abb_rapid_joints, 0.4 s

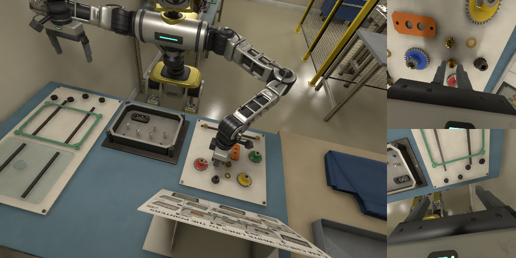R joints 125 79 -89 127 -64 115 -124, 282 -319 258, 0 -5 -100, -5 -100 5, 110. L joints 85 55 -94 94 86 -82 -60, 467 291 31, 0 0 -100, 99 -16 0, 26. Torso joints 405. Base. Camera 873 196 692, -63 -3 -77, -17 98 11
T_ROB_R: MoveAbsJ [124.5,78.7,-89.0,126.8,-63.7,115.3,-124.0], vmax, fine, tool0;
T_ROB_R: g_MoveTo 110.0;
T_ROB_L: MoveAbsJ [84.6,55.4,-94.0,94.3,86.3,-82.1,-60.0], vmax, fine, tool0;
T_ROB_L: g_MoveTo 25.6;
Set_torso [404.9];
Set_base [0.0,0.0,0.0];

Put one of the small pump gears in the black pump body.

T_ROB_L: MoveAbsJ [84.0,55.3,-94.1,94.1,85.9,-81.5,-60.0], vmax, fine, tool0;
